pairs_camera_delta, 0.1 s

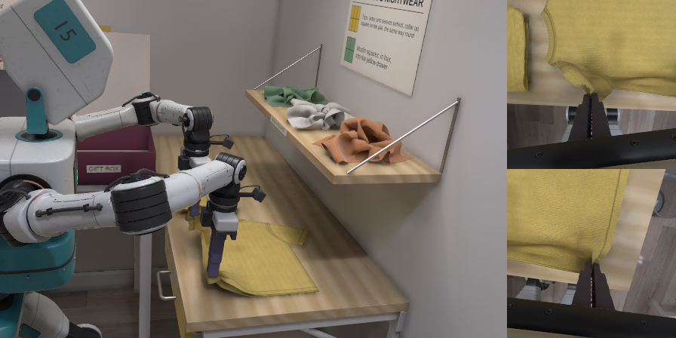R -96 238 1156, -16 92 34, 25 38 -89, 3. L -163 113 1344, -9 93 36, 43 36 -82, 3. Base. Camera 1504, 9 -93 -36

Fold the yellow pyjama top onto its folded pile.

R: position x=-9 y=+7 z=+0 rotation rx=+0.4 ry=+0.6 rz=-1.3 grip=-2 | L: position x=-17 y=+11 z=-1 rotation rx=+0.5 ry=-5.1 rz=-2.0 grip=-3
